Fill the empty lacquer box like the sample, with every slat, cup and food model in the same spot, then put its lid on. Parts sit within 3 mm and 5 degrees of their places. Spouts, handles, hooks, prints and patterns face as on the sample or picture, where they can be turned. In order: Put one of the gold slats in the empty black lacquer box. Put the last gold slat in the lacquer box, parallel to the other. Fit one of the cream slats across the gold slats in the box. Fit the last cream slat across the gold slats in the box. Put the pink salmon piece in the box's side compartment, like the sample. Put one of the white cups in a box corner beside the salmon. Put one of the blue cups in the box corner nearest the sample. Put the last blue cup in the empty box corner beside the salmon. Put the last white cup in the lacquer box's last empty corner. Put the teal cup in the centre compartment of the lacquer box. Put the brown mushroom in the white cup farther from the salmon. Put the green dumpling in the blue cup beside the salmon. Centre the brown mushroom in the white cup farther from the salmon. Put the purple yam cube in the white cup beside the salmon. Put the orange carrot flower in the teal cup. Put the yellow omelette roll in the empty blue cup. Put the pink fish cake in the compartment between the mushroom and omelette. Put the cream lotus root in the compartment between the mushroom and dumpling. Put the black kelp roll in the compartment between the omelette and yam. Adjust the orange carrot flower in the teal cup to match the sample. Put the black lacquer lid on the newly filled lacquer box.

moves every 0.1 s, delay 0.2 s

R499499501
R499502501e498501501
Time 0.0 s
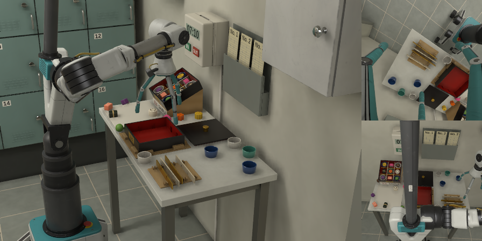C526 R480694664500600500458500591175t500404700i583548700m417548700e421635598

R500509501e494500504
R500519502e490501507
R500528502500500501500e489505509
R500531501e488509510
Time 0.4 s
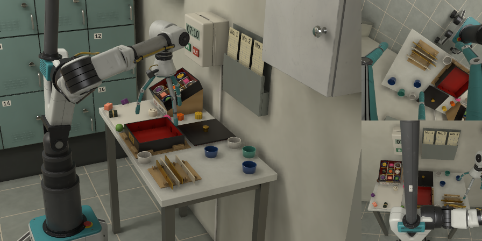C526 R480697664500600500458500591175t500404700i583548700m417548700e420634599

R499530500e487512510
R498524500500500499500e485513510
R496516500e483511511
R496507500e485504509
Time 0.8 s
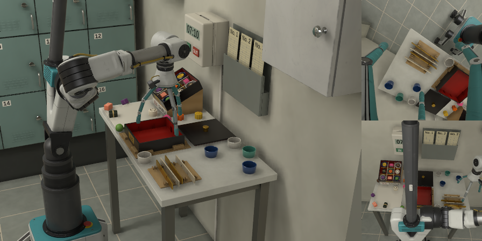C526 R480706664499600500457499590175t500404700i583548700m417548700e417636602

hold
hold
hold
hold
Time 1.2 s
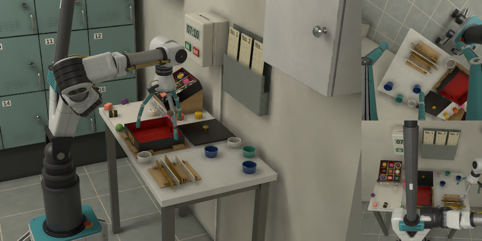C526 R480709664500600500457500590175t500404700i583548700m417548700e412637605

hold
hold
R499500502
R498503504500498500500
R498512507500491500500
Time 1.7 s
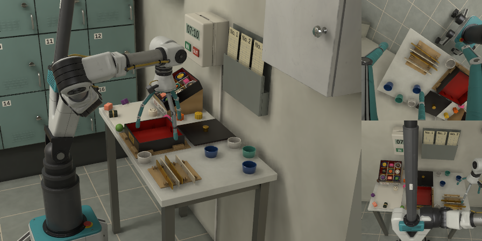C526 R480709664500600500457500590175t500404700i583548700m417548700e412637605

R497522508500481499500
R498529509500472499500
R498531508500465499500
R498532508500462500500
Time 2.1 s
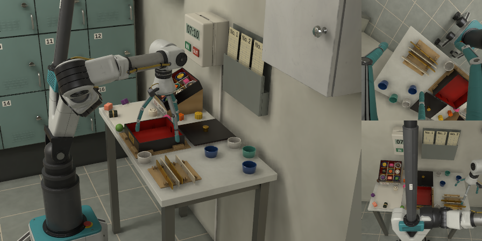C526 R479713665500600500447500585175t500404700i583548700m417548700e414639604

R498531508500461500500
R498531508500461500500
R497531508500461500500
R497531509500460500500
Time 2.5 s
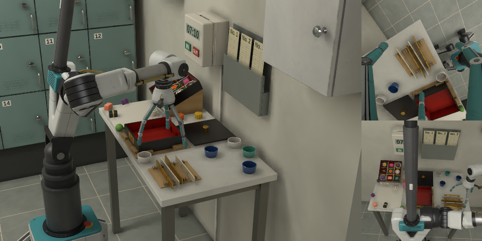C526 R479724668500600500417500556175t500404700i583548700m417548700e420648600

R498531508500460500500
R498530508500460499500
R498531507500461499500
R497531508500463499500
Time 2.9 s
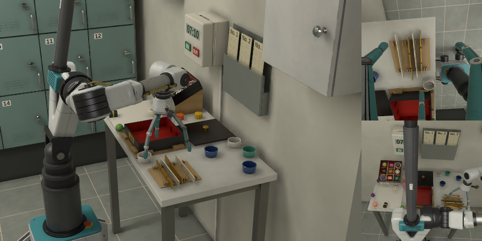C526 R479734670500600500401500516175t500404700i583548700m417548700e426656598

R497532508500466500500
R498528506500475500500
R498522504500485500500
R499513502
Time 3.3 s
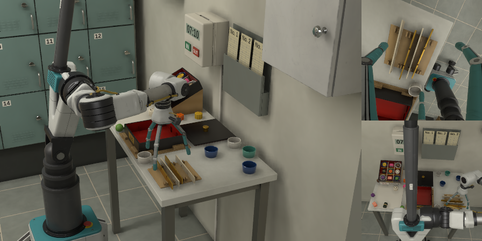C526 R478744672500600500403500476175t500404700i583548700m417548700e431663597

hold
R499502501
hold
hold
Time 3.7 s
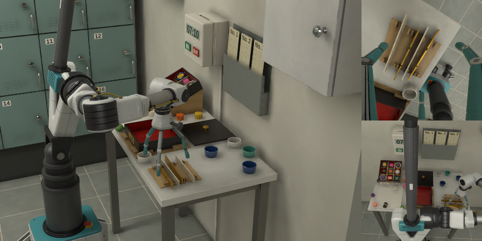C526 R478749672500600500406500467175t500404700i583548700m417548700e433665597

hold
hold
hold
R498498502
R498497502
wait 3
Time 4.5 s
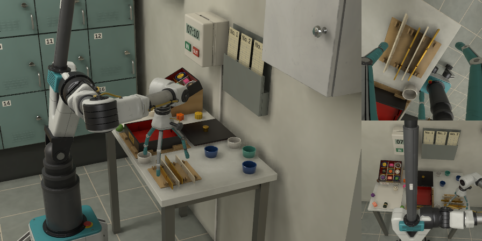C526 R478749673500600500406500467175t500404700i583548700m417548700e433665597

Rt500502499i498499499m502499499
Rt500510502i490494503m510494503
Rt500523506i480488506m520488506
Rt500523505i480489505m520489505
Rt500523504i480488504m520488504
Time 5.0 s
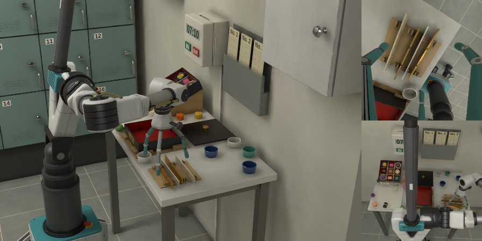C526 R478749673500600500406500467171t500408700i579546700m421546700e433665597

Rt500523502i480488502m520488502
Rt500523501i480488501m520488501
Rt500523500i480489500m520489500
Rt500523498i480489498m520489498
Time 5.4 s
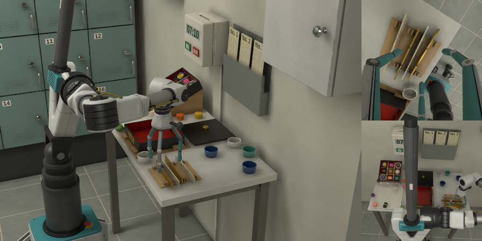C526 R478749673500600501406500467098t500445706i549528706m451528706e433665597

Rt500523497i481490498m519490498
Rt500518496i486492497m514492497
Rt500513496i490494497m510494497
Rt500508496i493496496m507496496
